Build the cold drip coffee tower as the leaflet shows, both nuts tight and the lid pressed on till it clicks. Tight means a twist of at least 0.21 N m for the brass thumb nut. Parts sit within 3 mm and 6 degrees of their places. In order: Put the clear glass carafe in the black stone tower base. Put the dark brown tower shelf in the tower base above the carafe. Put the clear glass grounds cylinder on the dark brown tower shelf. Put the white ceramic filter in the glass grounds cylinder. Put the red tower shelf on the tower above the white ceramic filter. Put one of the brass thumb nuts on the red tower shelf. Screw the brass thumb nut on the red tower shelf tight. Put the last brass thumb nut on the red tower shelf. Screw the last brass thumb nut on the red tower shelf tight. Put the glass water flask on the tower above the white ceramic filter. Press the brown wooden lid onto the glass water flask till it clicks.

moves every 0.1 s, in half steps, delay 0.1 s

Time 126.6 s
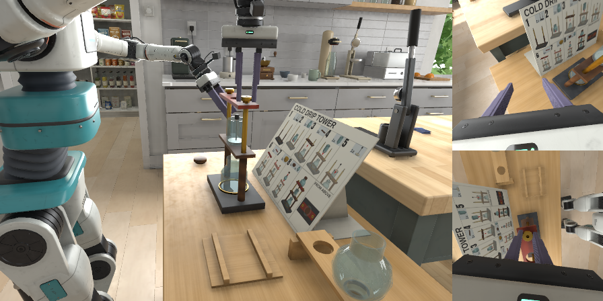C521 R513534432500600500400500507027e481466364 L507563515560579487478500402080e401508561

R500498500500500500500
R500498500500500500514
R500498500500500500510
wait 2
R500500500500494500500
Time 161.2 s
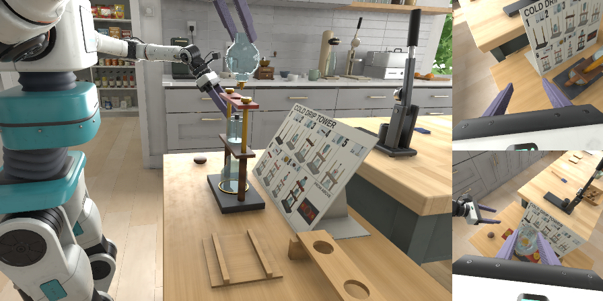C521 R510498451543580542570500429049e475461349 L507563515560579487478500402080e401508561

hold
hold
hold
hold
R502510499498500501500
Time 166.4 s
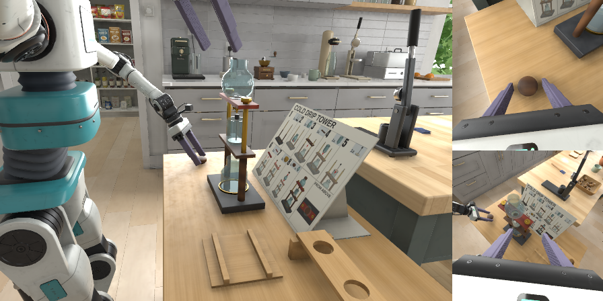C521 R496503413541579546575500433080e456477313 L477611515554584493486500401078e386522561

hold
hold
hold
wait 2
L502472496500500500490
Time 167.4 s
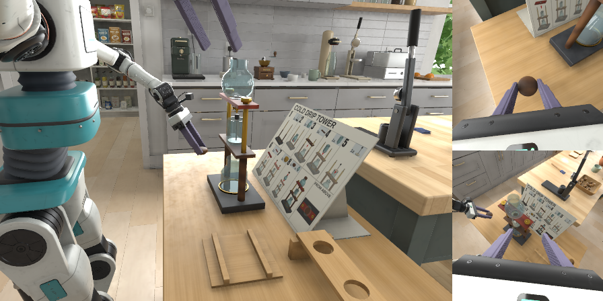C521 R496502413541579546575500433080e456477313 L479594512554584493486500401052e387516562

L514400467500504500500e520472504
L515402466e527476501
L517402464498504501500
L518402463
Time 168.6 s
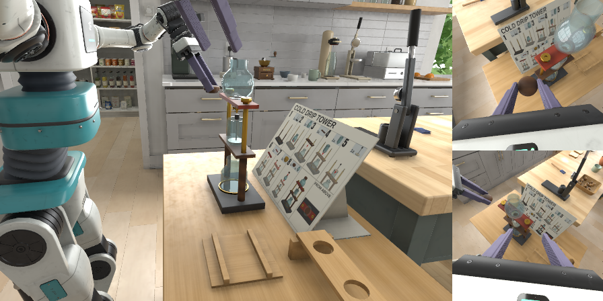C521 R496503413541579546575500433080e456477313 L490533487553584489479500402052e413497556

L525410449500502500500
L527412445499504498500
L530416440
L533424435500504497500
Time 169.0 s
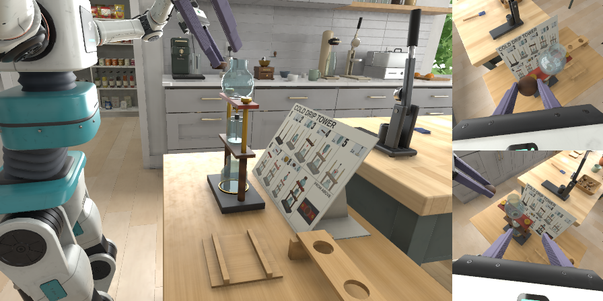C521 R496503413541579546575500433080e456477313 L496513476553584487476500403052e425486547

L535436428
L542458420500504500500
L543482418
L535508436499502498500
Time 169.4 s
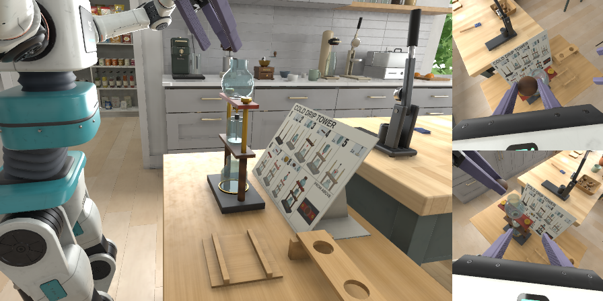C521 R496502413541579546575500433080e456477313 L504501459551585486474500404052e437477531

L523522459499502496500
L511518482
L503506495
hold
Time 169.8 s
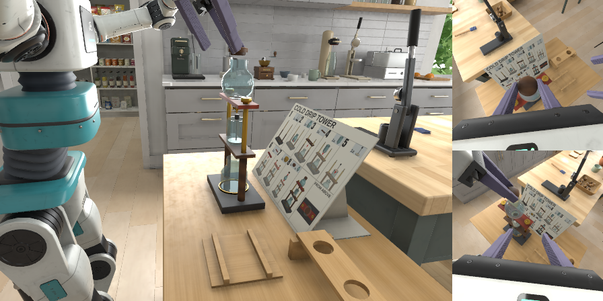C521 R496502413541579546575500433080e456477313 L509504451553584485473500404052e442477523

hold
L503508497498500501500
L505514496
L503518495498500501500
L500518497
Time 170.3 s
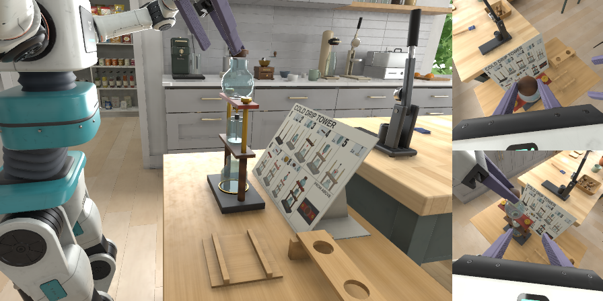C521 R496503413541579546575500433080e456477313 L509506451552584485473499404052e442478523

L500518500
L500516503
L498516501
L500520500
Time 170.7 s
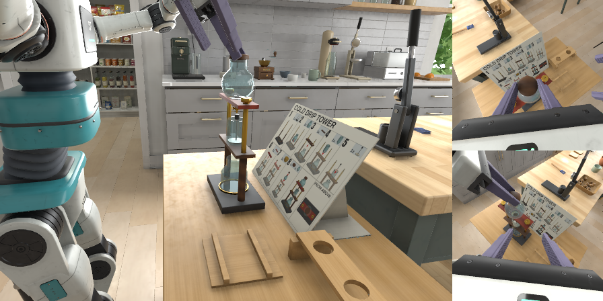C521 R496502413541579546575500433080e456477313 L509509450553583484473499404052e442479524

L500522500
hold
hold
L498512501
L498504501
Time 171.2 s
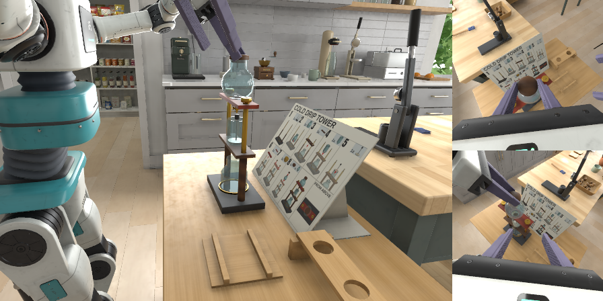C521 R496502413541579546575500433080e456477313 L509509450554583484473499404052e442480524

L500496500
L499490498
L499490498
hold
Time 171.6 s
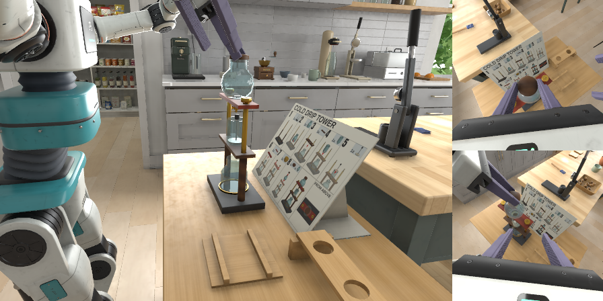C521 R497503413541579546575500433080e456477313 L509508450552584484473499404052e442479523

hold
L498502501
L498508501
L500508500
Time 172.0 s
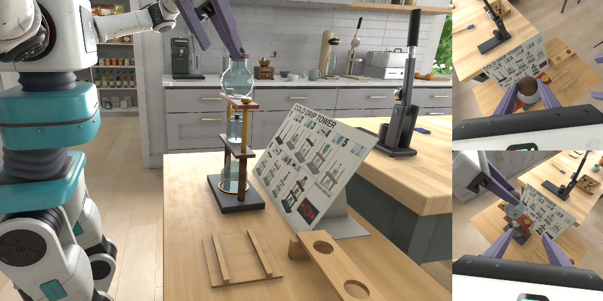C521 R496502413541579546575500433080e456477313 L509508451552584484473499404052e442479523

hold
L499502498
hold
L500502500500500500519
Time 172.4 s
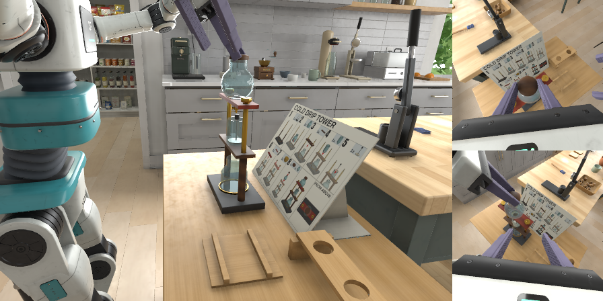C521 R496502413541579546575500433080e456477313 L509509450552584485473499404052e442479524

L500502500
hold
hold
hold
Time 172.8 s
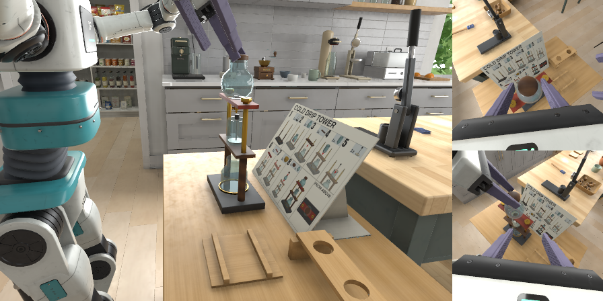C521 R496503413541579546575500433080e456477313 L509509450552584485473499404071e442479524

hold
R509500474500508500500 L487478503
R518500445500516500500 L471458512500500500505
R525500421500524500500 L452458536
R527500411500528500500 L443474562500500497509
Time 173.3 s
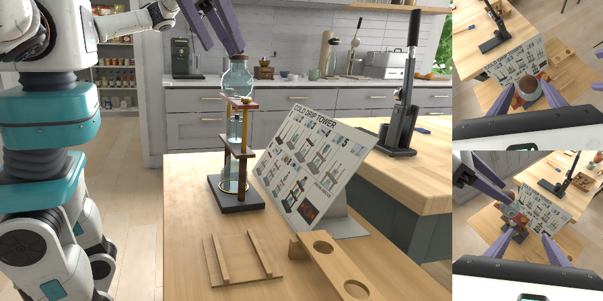C521 R499503407543579543571500429080e453479311 L506505452552584484473499404071e441477525

R524500427500524500500 L440488580499498496500
R517500449499518498500 L438500587499498496500
R508500472497510500500 L438506590499500496500
R502500490 L439506592499498496500
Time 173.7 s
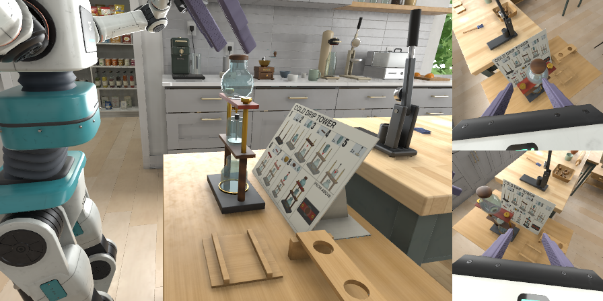C521 R503502392551578536557501418080e446485305 L493501467556582484474500404080e430479541

L439506592500498497500e409518570
L440506590500498497500
L440504590
L442502586500500500500
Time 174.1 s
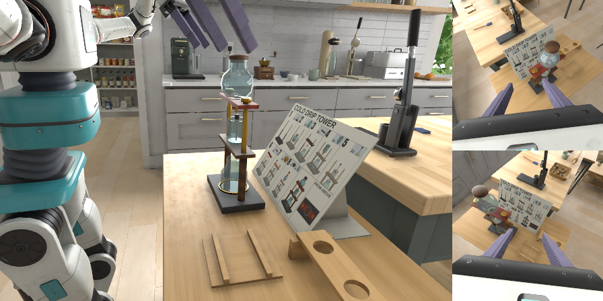C521 R504502390551579535556500417080e446485305 L480502487559579484475500403080e410484557

L454502569500500500500
L465502548
L482502526
hold
